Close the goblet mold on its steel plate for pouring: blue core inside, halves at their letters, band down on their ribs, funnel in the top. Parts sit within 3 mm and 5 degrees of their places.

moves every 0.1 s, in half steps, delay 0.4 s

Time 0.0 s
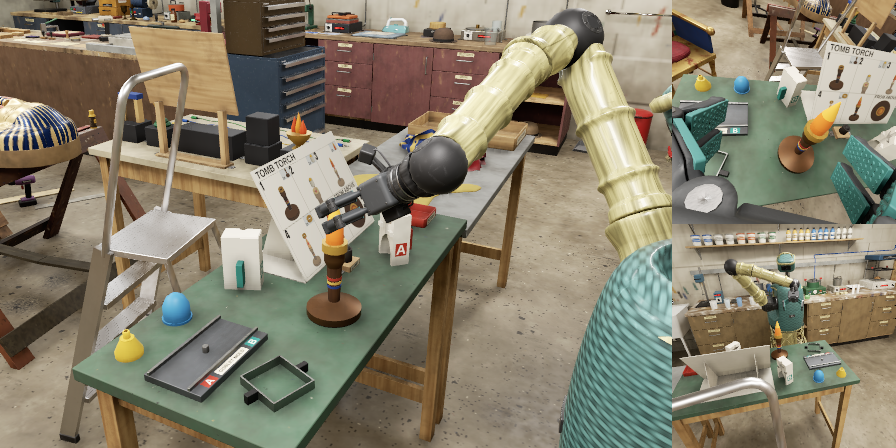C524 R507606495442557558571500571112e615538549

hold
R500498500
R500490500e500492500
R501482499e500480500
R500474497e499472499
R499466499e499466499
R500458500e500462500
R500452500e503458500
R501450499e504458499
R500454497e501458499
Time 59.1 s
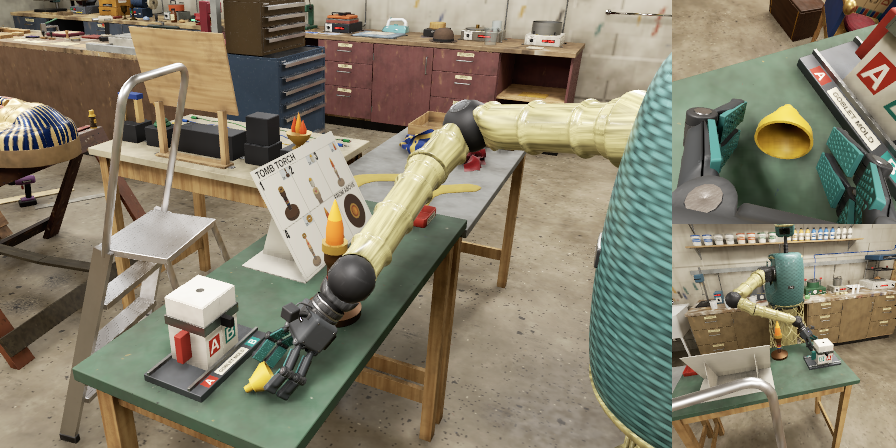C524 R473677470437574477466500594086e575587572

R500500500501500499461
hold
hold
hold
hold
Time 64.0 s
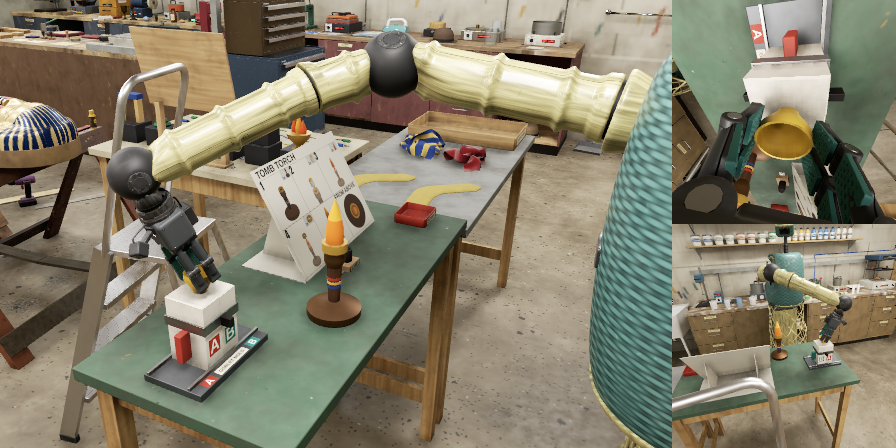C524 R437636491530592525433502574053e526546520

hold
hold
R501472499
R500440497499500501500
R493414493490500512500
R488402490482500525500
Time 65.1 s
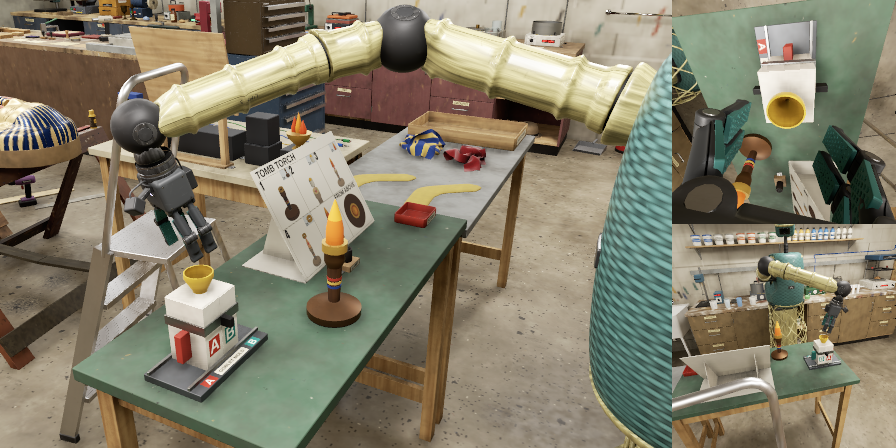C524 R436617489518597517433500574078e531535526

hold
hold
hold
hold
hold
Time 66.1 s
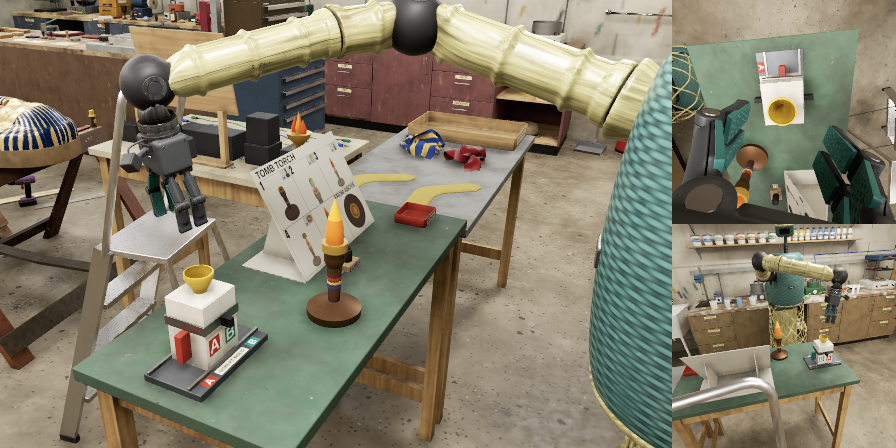C524 R433605487509599508433500574078e537529532

hold
hold
hold
hold
hold
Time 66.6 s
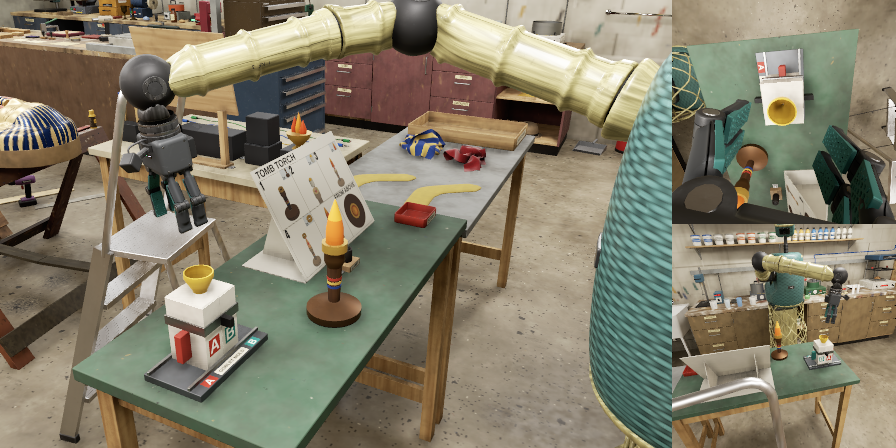C524 R433605487509599508433500574078e537529532

done
